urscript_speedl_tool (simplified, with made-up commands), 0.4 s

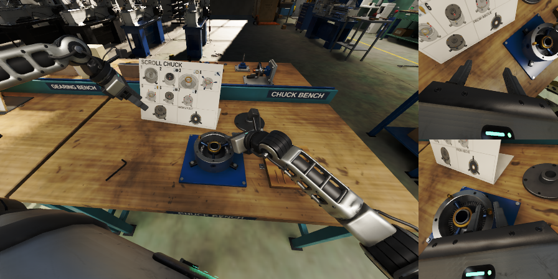R 85 391 380, -39 58 71, 88 0 48, 25. L -255 286 459, 42 86 28, 56 0 -83, 70. Base. Head 19 47. Camera 494, 0 73 68, 100 0 0

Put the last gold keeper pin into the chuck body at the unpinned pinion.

right: speedl(in_tool([0.000, 0.075, -0.077, -0.09, 0.00, 0.06]), a=5)
right: rq_move(198)
left: speedl(in_tool([0.000, 0.000, 0.000, 0.00, 0.00, 0.00]), a=5)
left: rq_move(93)
set_base([0.000, 0.000, 0.000])
set_head([0.00, 0.00])
